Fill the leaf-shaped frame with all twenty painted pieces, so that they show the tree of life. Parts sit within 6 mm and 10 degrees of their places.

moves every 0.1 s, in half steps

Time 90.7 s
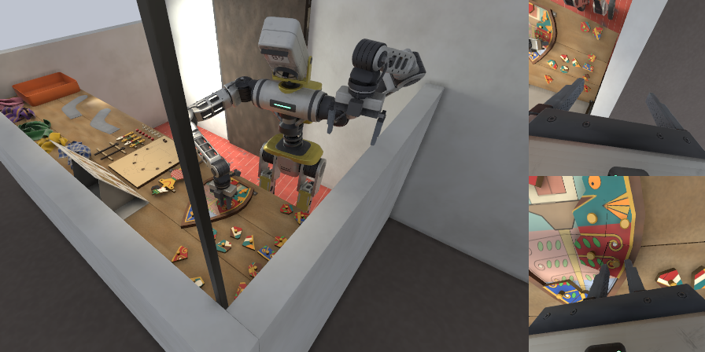C541 R455729462500600500587500452028e414652517 L559608414500600500587500452110e607579462

R470448434500488500518
R459464407500482500500
R452486392500480500500
R453500394500480500500
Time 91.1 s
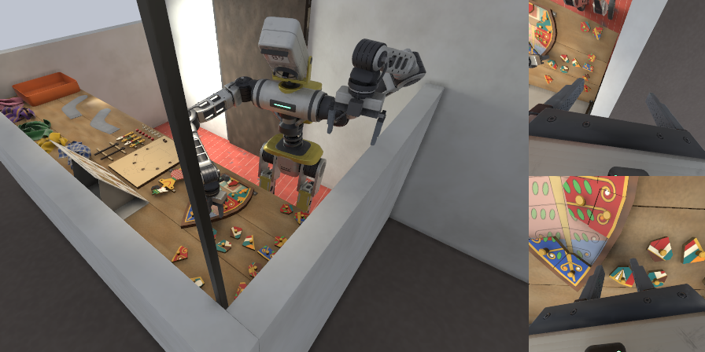C541 R447723445500600500592500461046e419649509 L559608414500600500587500452110e607579462

R457504403500482500500
R469504431500488500500
R480506457498492501500
R491508480
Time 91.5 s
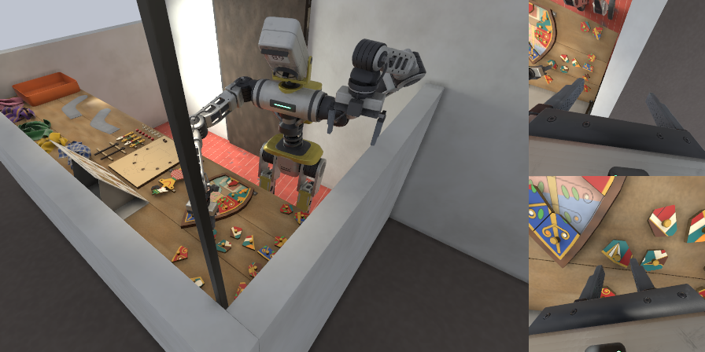C541 R440724429500600500596500471046e429650499 L559608414500600500587500452110e607579462

R497510493
hold
R500504500
hold
hold
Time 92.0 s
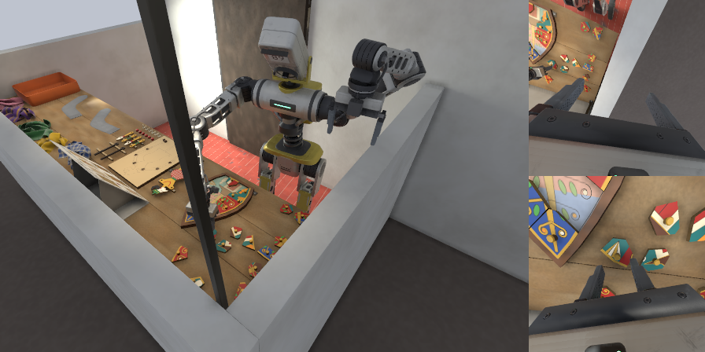C541 R440725429500600500596500471046e430651498 L559608414500600500587500452110e607579462

R500518500
R500536500500500500486
R501546502
R500542500
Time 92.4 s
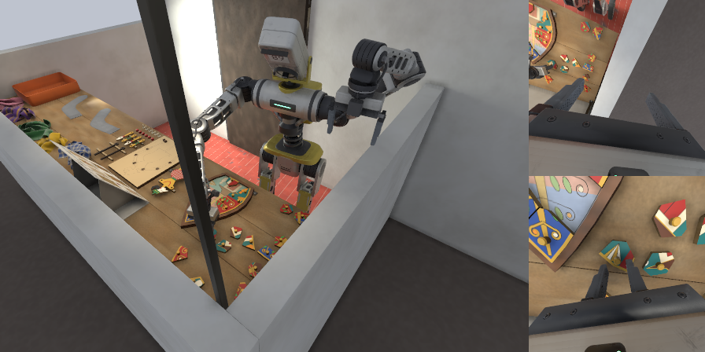C541 R440731429500600500596500471032e432654497 L559608414500600500587500452110e607579462

R500532500
R500520500
R500510500
hold
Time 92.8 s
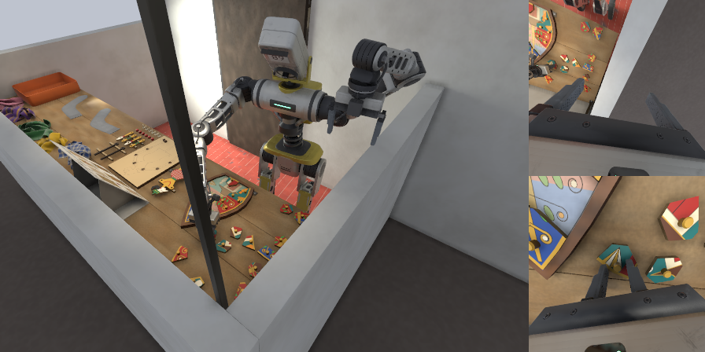C541 R440736429500600500596500471032e434657497 L559608414500600500587500452110e607579462

R500500500
hold
R500500500500500500468
hold
R500500500
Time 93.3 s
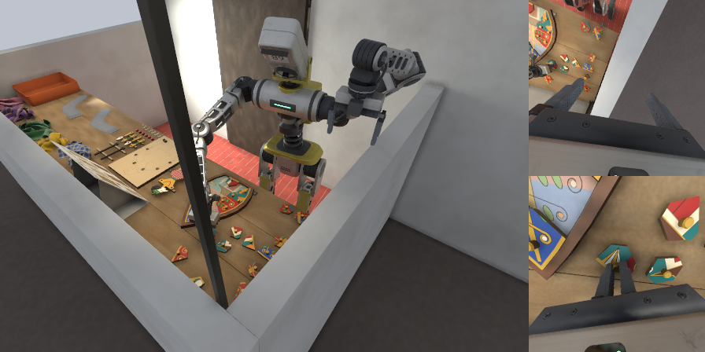C541 R440736429500600500596500471011e434657497 L559608414500600500587500452110e607579462

hold
R500496500
R500482500
R499464507500502500500
R495446535500516500500
